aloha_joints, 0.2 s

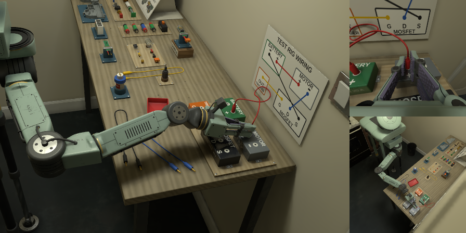R joints 83 82 -85 99 -143 31 47, 891 -327 74, 95 -13 -27, -13 -99 2, 10. Torso joints 614. Base. Camera 357 -1057 811, 28 72 -64, 95 -29 9
[1.457, 1.430, -1.482, 1.727, -2.494, 0.546, 0.813, 0.09, 0.614, 0.000, 0.000, 0.000]

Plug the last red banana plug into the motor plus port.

[1.458, 1.430, -1.481, 1.728, -2.495, 0.547, 0.813, 0.18, 0.615, 0.000, 0.000, 0.000]
